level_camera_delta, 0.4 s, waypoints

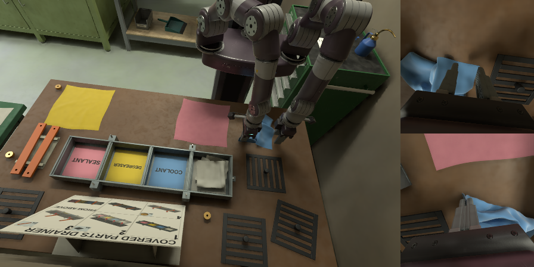R 266 782 474, 0 100 -1, 8 0 100, 2. L 412 752 466, 1 100 0, -14 0 -99, 38. Base. Camera 812, 7 85 53, 100 -8 0

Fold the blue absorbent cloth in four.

R500500500500500500499 L479524497499503501503 B500500500
